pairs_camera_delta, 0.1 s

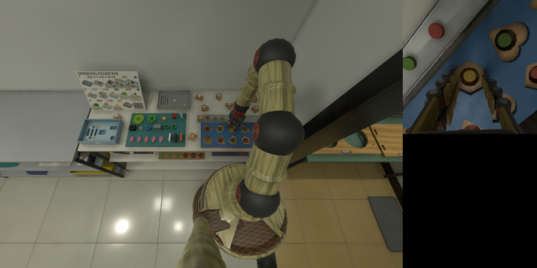R 225 -48 1130, 0 41 91, 71 64 -29, 40. Base. Camera 1866, 0 -41 -91

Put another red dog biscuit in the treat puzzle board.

position x=+7 y=-38 z=+2 rotation rx=+0.1 ry=+0.0 rz=+0.0 | base forward=+0 left=+0 turn_left=+0.0
